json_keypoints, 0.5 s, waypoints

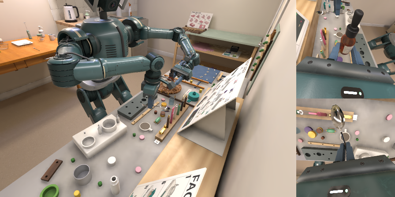R 450 -149 169, -1 -1 -100, 31 -95 1, 7. L 439 69 177, -22 -85 -48, -97 25 -2, 35. Base. Camera 739 -619 605, -44 68 -59, 82 57 4
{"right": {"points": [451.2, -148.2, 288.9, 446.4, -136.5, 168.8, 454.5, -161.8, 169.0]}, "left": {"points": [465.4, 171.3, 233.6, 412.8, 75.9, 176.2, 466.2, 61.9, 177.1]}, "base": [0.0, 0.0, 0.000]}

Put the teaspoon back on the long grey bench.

{"right": {"points": [451.1, -148.3, 289.0, 447.3, -139.5, 169.0, 453.5, -159.0, 169.1]}, "left": {"points": [465.3, 171.4, 233.9, 429.6, 71.5, 176.7, 449.3, 66.4, 177.1]}, "base": [0.0, -71.9, 0.002]}
